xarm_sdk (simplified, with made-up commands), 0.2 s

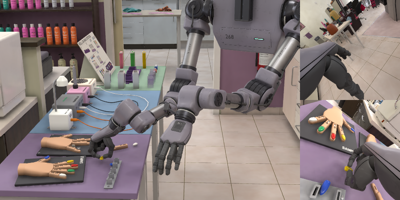R 549 -362 16, 1 -1 -100, 31 -95 2, 1, tips 15 33 109, 22 56 110, 5 44 65, -12 41 59, -27 39 53. L 675 18 139, 14 -4 -99, -99 -11 -14, 96, tips 15 12 123, 26 -105 124, 5 -106 125, -16 -106 122, -40 -102 103. Base. Camera 1730 704 739, -78 -55 -30, -57 82 -2
right.set_servo_cartesian([549.2, -361.9, 15.5, 179.1, -0.2, 18.2])
right.set_gripper_position(13)
right.move_thumb(15.2, 33.4, 108.8)
right.move_index(21.6, 55.8, 109.9)
right.move_middle(5.0, 44.0, 65.3)
right.move_ring(-11.5, 40.8, 58.5)
right.move_little(-27.4, 38.6, 53.1)
left.set_servo_cartesian([675.3, 17.7, 138.8, -172.2, -3.0, -84.3])
left.set_gripper_position(850)
left.move_thumb(15.0, 12.0, 123.1)
left.move_index(25.9, -105.5, 124.4)
left.move_middle(5.0, -106.2, 125.3)
left.move_ring(-16.1, -106.3, 121.7)
left.move_little(-39.7, -102.0, 103.2)
base.move(0.0, 0.0, 0.0)

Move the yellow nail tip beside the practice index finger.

right.set_servo_cartesian([541.2, -372.8, 33.5, 179.1, -0.2, 13.7])
right.set_gripper_position(4)
right.move_thumb(17.5, 46.3, 102.7)
right.move_index(20.6, 43.8, 102.8)
right.move_middle(5.0, 45.0, 63.9)
right.move_ring(-11.5, 41.3, 56.9)
right.move_little(-27.4, 39.6, 51.1)
left.set_servo_cartesian([675.2, 17.6, 138.8, -172.2, -2.9, -84.3])
left.move_index(25.9, -105.4, 124.4)
base.move(0.1, 0.0, 0.0)
